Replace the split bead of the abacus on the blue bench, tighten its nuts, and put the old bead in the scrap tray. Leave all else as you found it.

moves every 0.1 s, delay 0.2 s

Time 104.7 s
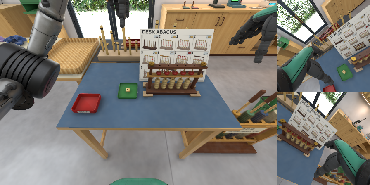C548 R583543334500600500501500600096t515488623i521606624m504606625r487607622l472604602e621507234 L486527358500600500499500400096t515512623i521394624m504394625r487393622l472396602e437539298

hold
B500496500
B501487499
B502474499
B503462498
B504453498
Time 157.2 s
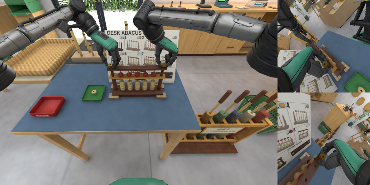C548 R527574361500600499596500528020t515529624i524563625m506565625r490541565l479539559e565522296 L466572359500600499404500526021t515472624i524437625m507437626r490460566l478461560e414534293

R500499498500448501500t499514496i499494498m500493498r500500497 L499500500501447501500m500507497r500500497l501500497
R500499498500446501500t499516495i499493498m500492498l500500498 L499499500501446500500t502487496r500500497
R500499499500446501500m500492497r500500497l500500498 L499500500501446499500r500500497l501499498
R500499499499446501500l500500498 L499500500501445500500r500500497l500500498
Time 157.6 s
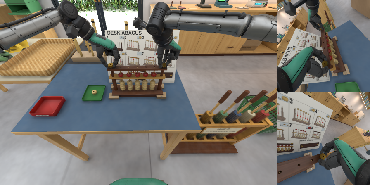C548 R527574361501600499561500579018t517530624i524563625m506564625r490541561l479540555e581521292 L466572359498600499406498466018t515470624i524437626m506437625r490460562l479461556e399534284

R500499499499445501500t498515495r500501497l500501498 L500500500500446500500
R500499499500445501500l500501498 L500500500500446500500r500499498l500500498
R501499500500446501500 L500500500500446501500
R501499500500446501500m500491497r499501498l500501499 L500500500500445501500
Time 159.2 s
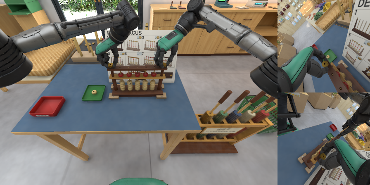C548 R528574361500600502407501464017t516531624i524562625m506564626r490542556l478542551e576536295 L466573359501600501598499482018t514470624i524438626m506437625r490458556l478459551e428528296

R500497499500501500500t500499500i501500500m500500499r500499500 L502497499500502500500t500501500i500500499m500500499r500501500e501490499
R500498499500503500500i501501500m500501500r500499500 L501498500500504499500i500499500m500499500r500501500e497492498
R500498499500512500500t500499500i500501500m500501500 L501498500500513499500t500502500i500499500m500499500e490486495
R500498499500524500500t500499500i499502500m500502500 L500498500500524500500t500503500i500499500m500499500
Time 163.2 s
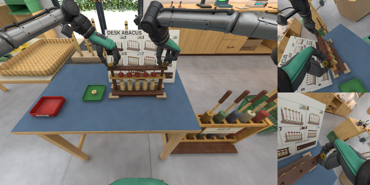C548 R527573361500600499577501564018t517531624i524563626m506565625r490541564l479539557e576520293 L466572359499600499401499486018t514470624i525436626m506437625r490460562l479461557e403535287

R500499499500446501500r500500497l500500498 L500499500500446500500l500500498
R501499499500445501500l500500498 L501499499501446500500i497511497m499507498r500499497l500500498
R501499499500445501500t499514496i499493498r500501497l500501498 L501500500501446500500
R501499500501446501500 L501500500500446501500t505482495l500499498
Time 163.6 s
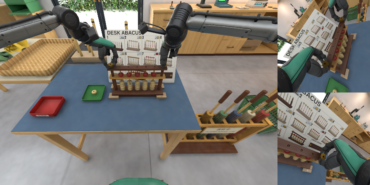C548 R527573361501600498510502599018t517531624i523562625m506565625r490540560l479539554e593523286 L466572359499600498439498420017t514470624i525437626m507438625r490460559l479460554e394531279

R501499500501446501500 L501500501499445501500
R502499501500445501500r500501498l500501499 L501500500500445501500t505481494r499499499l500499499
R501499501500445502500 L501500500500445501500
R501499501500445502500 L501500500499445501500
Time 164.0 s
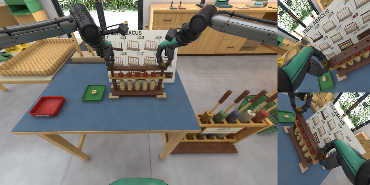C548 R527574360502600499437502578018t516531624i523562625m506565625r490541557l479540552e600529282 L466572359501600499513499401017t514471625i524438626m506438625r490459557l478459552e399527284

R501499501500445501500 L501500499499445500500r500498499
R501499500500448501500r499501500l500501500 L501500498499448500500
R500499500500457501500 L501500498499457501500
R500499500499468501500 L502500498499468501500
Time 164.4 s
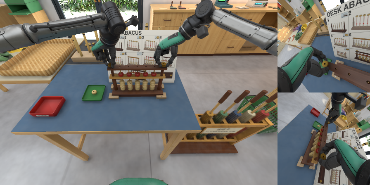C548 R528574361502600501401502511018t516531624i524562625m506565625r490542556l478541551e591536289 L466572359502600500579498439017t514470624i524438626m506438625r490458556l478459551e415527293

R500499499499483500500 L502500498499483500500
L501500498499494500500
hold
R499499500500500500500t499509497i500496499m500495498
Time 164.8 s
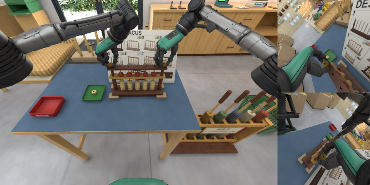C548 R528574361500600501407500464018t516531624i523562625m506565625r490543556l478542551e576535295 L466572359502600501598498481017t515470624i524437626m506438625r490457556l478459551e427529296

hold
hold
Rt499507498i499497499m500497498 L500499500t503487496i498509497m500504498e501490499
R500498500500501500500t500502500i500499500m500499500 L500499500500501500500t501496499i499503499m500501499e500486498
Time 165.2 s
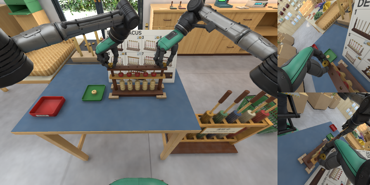C548 R528574361500600501407500464018t516530624i524562625m507564625r490543556l478542551e576535295 L466572359501600500598499482017t516470624i524437626m506438625r490457556l478459551e428528297

Rt500499500i500501500m500501500 Lt500501500i500499500m500499500e499490498
R500498499500503500500t500499500i500502500m500501500 L500499499500503500500t500501500i500499500m500499500
R499499499500512500500t500498500i500502500m500502500 L499499500500512500500t500502500i500499500m500498500e489489495
R500499499500524500500t500498500i500503500m500503500 L499499501500524500500t500502500i500498500m500498500e481484492
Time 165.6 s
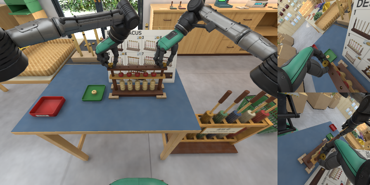C548 R528573361500600501406500465020t516529624i524563625m507565625r490543556l478542551e576535295 L466572359501600500598499481020t516471624i524435626m506437625r490457556l478459551e428525296

R500499499500539500500t500495500i500507500m500506500r500499502l500499501 L499499500500539500500t500506500i500493500m500494500r500501502l500500502
R500500499500550500500t499495500m500504500l501498503e547498475 L499499499500550500500t500508500i500493499m500493500r500502504
R499500499500554501500r500498506l501498506 L498500499501554499500t500504500r500503505l501502505
R498500499500553501500i499502500m500501500r500499504l500500504 L498500500501553499500i499499499r500501506l500501503
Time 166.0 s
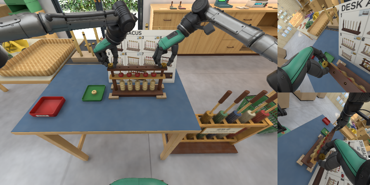C548 R528573361501600501400501497028t516525624i524567625m507569625r490542557l478542551e587537291 L466572359501600500587499450026t515474624i524432626m506433625r490457556l478459552e420520293

R498499499500552501500l500500502 L499499501501551500500l501501505
R499500499500550501500r500500502l500500502e511483490 L499499500501550500500r500499503
R499500500500550501500 L499500500500550499500r500500502l501501503
R499500500500551500500r500500502 L499499500500551499500e478509483
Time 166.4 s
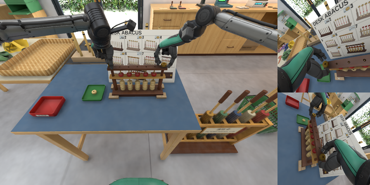C548 R527573361501600500425501566035t515522624i524572625m507572625r490541562l478540556e600533282 L466572359501600500528500404035t515479624i524428625m506428625r490459563l478460557e402522285

R499499501500552500500r500500502l501500501 L499499501501551499500r500501501
R500499501500551499500r500500502 L499499501501550499500
R500501501500551499500 L499501501500549499500
R500500502500551499500l500499501 L500500502500550499500
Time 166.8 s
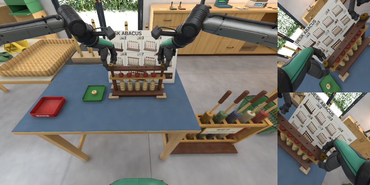C548 R527573361499600500488500599035t515522624i523572625m507572625r490541564l478540558e598527283 L466572359500600500457500410035t515478624i523428625m506428625r490460565l479461559e393527279

R500500501499552499500e456493522 L500500501500551499500
R500500500499554499500 L500500500500553499500e531510525
R500499500499555499500 L501499499500555500500
R500499500499548499500e453494512 L502498499500548500500
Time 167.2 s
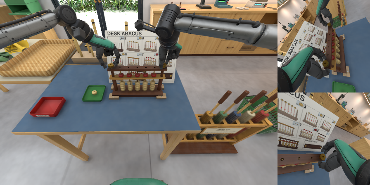C548 R527573361499600501557500582035t515522624i523572625m507572625r490541566l478539560e584524291 L465572360500600500408500460035t515478624i523428625m506428625r490460566l479461560e397533283

R500501499498537499500e461489506 L502500498499537500500
R500499499499522500500 L501499498500521500500
L500499499500509501500
hold
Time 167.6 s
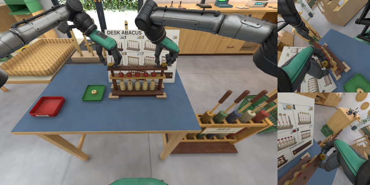C548 R527573361500600501596500529035t515522624i523572625m507572625r490541566l478539560e566521296 L466572359501600500404501526035t515478624i523428625m506428625r490460566l479461560e414534292

hold
Rt500501500i500498500m500499500 L500500500500499500500t500498500i500501500m500501500
R500501500t500505500i500495500m500495500 Lt500495500i500504500m500505500
L500501499500499500500
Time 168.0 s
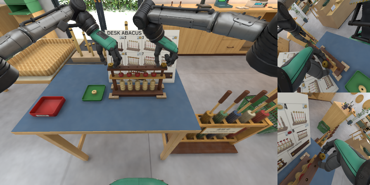C548 R527573361500600500598500521035t515522624i523572625m507572625r490541566l478539560e563521297 L466572359500600500406500534035t515478624i523428625m506428625r490460566l479461560e417534294

R500501499500499500500t500504500i500495500m500495500 L500501499t499495500i500504500m500505500
Rt500504500i500495500m500495500 L500501500500499500500t499496500i500504500m500505500
R500500500500498500500i500495500m499500500 L500500500500498500500t500496500i500504500m500505500
R499500500500498500500t499504500i501500500m500501500 L500499500500498500500t500496500i500504500m500505500
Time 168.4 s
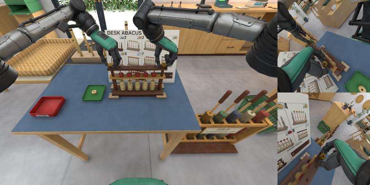C548 R527573361500600500598500522026t516526624i523567625m507567625r490541566l478539560e564522297 L466572359500600500406500533025t515473624i523432625m506433625r490460566l479461560e416534293

R499500499500490500500t499504500i500501500 L499500499500490500500t500501500i500504500m501500500
R500499499500479500500t500503499i499496499m500496499 L499500500500479500500t500498499i500499500m500501499
R500499499500465500500t501506498i499492498m500493498r500500498l501501498 L499500500500465500500t501492498i500501499m500504498l500500499
R500499499500454500500t501509497i499491498r500500497 L499500500500453500500t501486496i499506498m500508497r500500497l500500498
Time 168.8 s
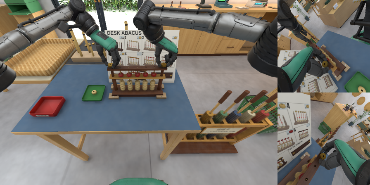C548 R527574361500600500596500528022t515530624i524566626m506568625r490541566l478539560e565521296 L466572359500600500404500527021t515472625i524436625m506436626r490460566l479461560e414534292

R500499498500448500500t500511497m500494498l501501497 L499500500500447500500t501482495i499509498m500510497l501500497
R500499498501446501500t500513496i499493498m499493498r500500497 L499499500500446500500i499509498r500500497
R500499498500446501500t500515495i499492497m499493497r500500497l500500498 L499499500500446500500r500500497l501499497
R500499499500446501500l500500498 L500500499500446500500i498509497m499509496r500500497
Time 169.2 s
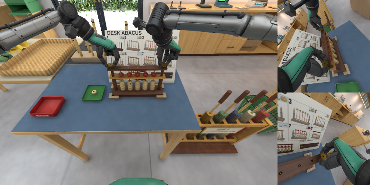C548 R527574361501600499563500578018t516530624i524562625m507565625r490541563l479540557e581521292 L466572359499600499406499467018t516469624i524436625m507437625r490460563l479461558e399535284

R501499499500445500500t500515495i498491497m500492497r500500497l500500498 L500500500500446500500t500484495r500500497l500500498
R501499499500445500500m500491497l500501498 L500500500500446500500r500499497l500500498
R501499500500446501500 L501500500500446500500
R501499501500446501500i499492498r500501498l500501498 L500500500501445500500
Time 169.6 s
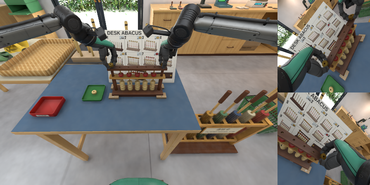C548 R527574361501600499489501599017t516531624i524561625m506565625r490541560l479540555e597525284 L466572359500600498456498410017t516469624i524436625m506437625r490460560l479461554e393530279

R501499501500446501500 L500500500501445500500r499499498l500499498
R501499501500446501500 L500500501500446500500
R501500501500446501500r500501499l500501499 L501500500499446500500
R501500501499445501500 L501500500499445500500i499508498r500498499l500499499
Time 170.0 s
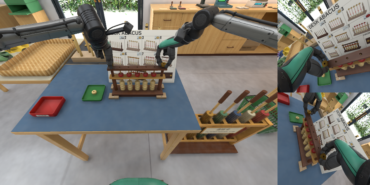C548 R527573360503600501423502564017t516531624i524561625m506565625r490541557l478541552e600532282 L466572359502600500532499405017t515469624i524436625m506437625r490459558l479460552e402527286

R501500501499448501500 L501500499499447500500
R500500501499457501500r500501499 L501500498499457500500
R500500500499468500500 L501500498499469500500
R499499499500483500500 L500500499500483500500
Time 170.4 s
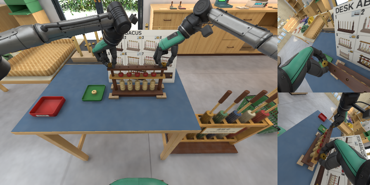C548 R528574361501600502400502492017t516531624i524561625m506565625r490542557l478542551e586536291 L466572359502600501589498455017t515470624i524437625m506437625r490457556l478459551e420528294

R499499499500494500500 L500500499
hold
hold
R499497500 L500498500e501488499
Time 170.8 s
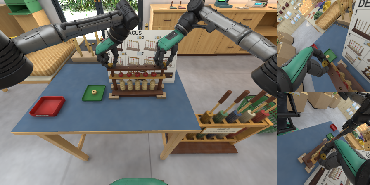C548 R528574361500600502407501464017t516531624i524561625m506565625r490543556l478542551e577536295 L466573359502600502598498482017t515469624i524437625m506437625r490457556l478459551e427529296

R499496500 L500496500e502485499
R500495500 L500495499e501488499
R500496500 L500496499e500493499
hold
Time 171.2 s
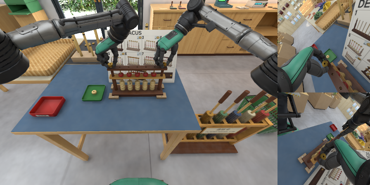C548 R528573361501600502407501463017t516531624i524561625m506565625r490543556l478542551e576535295 L466572359502600501598498482017t515469624i524437625m506437625r490457556l478459551e427526296

hold
hold
hold
Rt499515496
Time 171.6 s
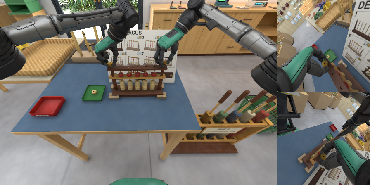C548 R528572361501600502407501464017t516531624i524561625m506565625r490543556l478542551e576535295 L466571359502600501598498482017t515469624i524437625m506437625r490457556l478459551e428524296

R500496499 L500496499
R501489498 L499489498e501490499
R505487492500507500500 L495487492500505500500
R511492483500518500500t502516495 L488492481500514500500
R516499475500527500500e560506470 L481501470499522501500
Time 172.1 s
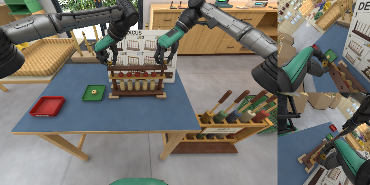C548 R528570360501600502407501464017t514531624i524560625m506565625r490543556l478542551e576534295 L466569358502600501598498482017t515469624i524437625m506437625r490457556l478459551e427522295

R517503471499531500500e560504463 L477505463500528501500
R517507470499532501500e554503459 L475511461499531500500
R517510470500532501500 L475516461499532500500
R516511472500532501500 L478522464499532500500
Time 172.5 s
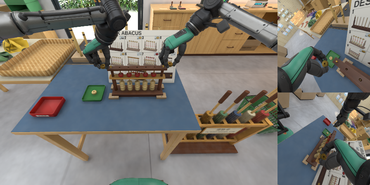C548 R534569352502600502400502496017t514531624i524560625m506565625r490543556l478542551e597535285 L459569348501600501589499455017t515469624i524437625m506437625r490457556l478459551e410520289

R515516474499532501500 L482531468499532500500e456515460
R514520478499532501500 L486539475499531501500e465517463
R512524481499532500500 L490544483500531501500t499483494m500508497e472519466
R509527485499531500500 L493546489500531500500e478519469
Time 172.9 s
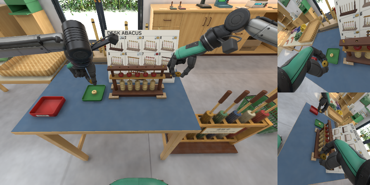C548 R540574341501600501409501541017t514531624i524560625m506565625r490543556l478542551e614537267 L450578333501600500560499420017t515469624i524437625m506437625r490457556l478459551e388525273

R507531488499531500500 L496547494500531500500
R505532492500532500500 L498545497500527500500t502484495
R504533494500533500500 L498541499500519500500
R503533497500532500500t503516495 L499535500500511500500
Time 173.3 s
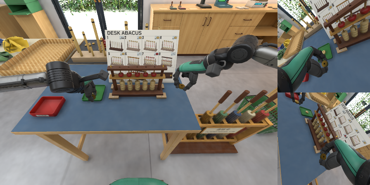C548 R545586334501600500436501577017t514531624i524560625m506565625r490543556l478542551e620538256 L447597328499600500518500402017t513469624i524437625m506436626r490457556l478459551e379533260

R501533499500532500500 L499529501
R500533500500529500500 L500523500
R500533500500522500500 L500516500
R500531500500514500500e493510511 L500510500
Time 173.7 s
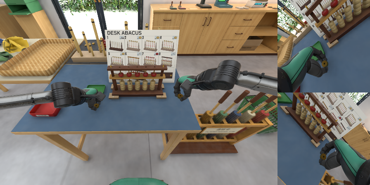C548 R546600332500600499477501597017t515531624i524560625m506565625r490543556l478542551e620542257 L447612328499600499499499400017t513469624i524437625m506436626r490457556l478459551e378538258

R500527499500507500500 Le501499502
R500522500 L500501500t503484495i498508497
R500517500
R500511500
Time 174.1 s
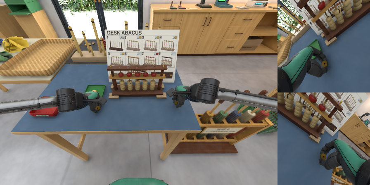C548 R546612332499600499500501600017t515531624i524560625m506564625r490543556l478542551e617546261 L447616328499600500499500400017t513469624i524437625m506437625r490457556l478459551e378539259

hold
hold
hold
hold
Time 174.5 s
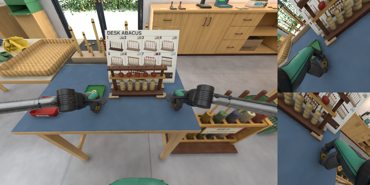C548 R546618332500600499500501600017t515531624i524560625m506564625r490543556l478542551e616548262 L447617328499600500500500400017t514469624i523437625m506437625r490457556l478459551e378539260

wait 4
R500501500
hold
hold
Lt504483495
hold
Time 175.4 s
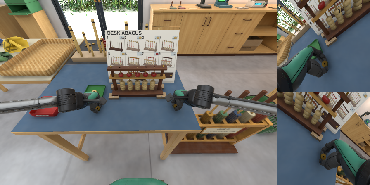C548 R546618332500600499500501600017t515531624i524560625m506564625r490543556l478542551e616548262 L447617328499600500500500400017t514469624i523437625m506437625r490457556l478459551e378539260

hold
R500501500
hold
R500502500
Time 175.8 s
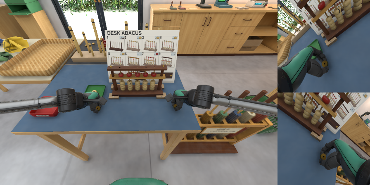C548 R546618332500600499500501600017t515531624i524560625m506564625r490543556l478542551e616548262 L447617328499600500499500400018t515469624i523436625m506437625r490457556l478459551e378539260

hold
hold
R500500500 Lt501484495
hold
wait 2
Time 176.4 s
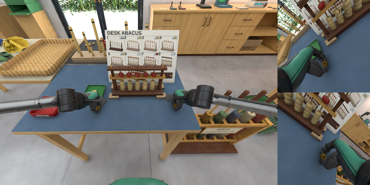C548 R546618332500600499500501600017t516531624i524560625m506564625r490543556l478542551e616548262 L447617328499600500500500400018t515469624i523436625m506437625r490457556l478459551e378539260

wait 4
Rt501512497i498495499m501494498 Lt500488497i499506499m500506498
R500501500500501499500t500503499i500498499m500498499 Lt500497499i500502499m500502499
Rt500499500i500501500m500501500 L500500500500501500500t500501500i500499500m500499500
Rt500499500i500501500m499501500 Lt500501500i500498500m500499500
Rt500499500i500502500m500502500 Lt500502500i500498500m500498500
